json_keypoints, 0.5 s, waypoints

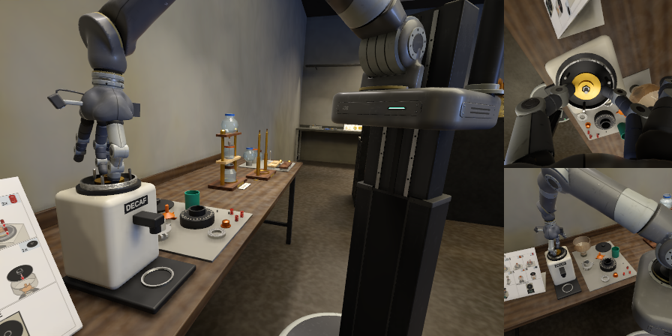R 670 -255 254, 7 1 -100, 21 -98 0, 46, tips 0 -35 175, 30 122 159, 0 33 178, -30 122 159. Base. Camera 712 381 388, -54 -81 -21, -84 55 3
{"arm": {"points": [661.6, -256.6, 373.2, 663.5, -223.1, 253.5, 677.4, -287.1, 253.7], "thumb": [0.0, -35.4, 175.5], "index": [30.3, 122.1, 158.9], "middle": [0.0, 33.4, 177.9], "ring": [-30.3, 122.1, 158.9]}, "base": [0.0, 0.0, 0.000]}

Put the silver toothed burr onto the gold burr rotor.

{"arm": {"points": [629.9, -253.4, 399.4, 637.3, -224.9, 278.5, 644.1, -290.4, 281.4], "thumb": [0.0, -36.0, 175.6], "index": [30.3, 124.5, 156.5], "middle": [0.0, 33.3, 177.8], "ring": [-30.3, 124.5, 156.6]}, "base": [0.1, 0.0, 0.000]}
